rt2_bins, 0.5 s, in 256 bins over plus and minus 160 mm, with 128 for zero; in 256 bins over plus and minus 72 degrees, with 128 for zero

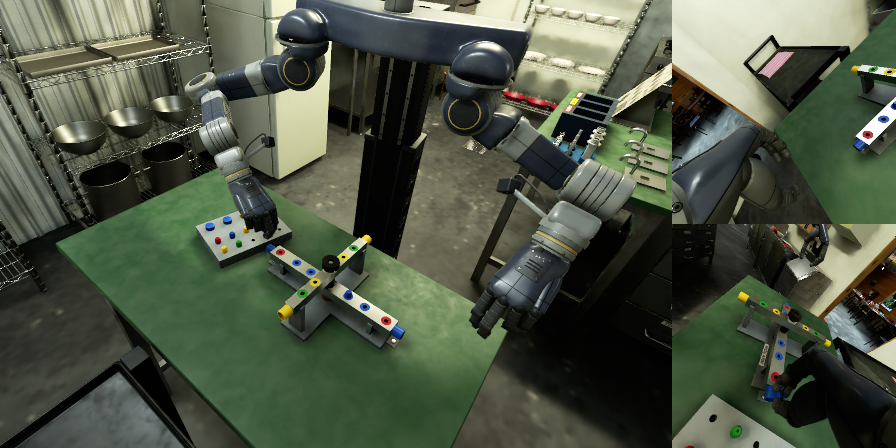R 362 -129 945, -6 6 -100, 37 93 3, 5, tips 15 34 124, 24 54 126, 6 55 126, -10 43 56, -22 41 51. L 442 377 1059, 0 -1 -100, -94 35 -1, 37, tips 15 -21 125, 23 -72 125, 6 -73 125, -10 -40 66, -21 -39 60. Base. Camera 881 301 1527, -69 -33 -64, -48 88 6

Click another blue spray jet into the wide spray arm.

0 133 162 133 132 132 93 255 128 128 128 128 128 128 128 128 128 128 128 128 128 128 128 128 128 128 128 128 128 157 128 128 128 128 128 128 128 128 128 128 128 128 128 128 128 128 128 128
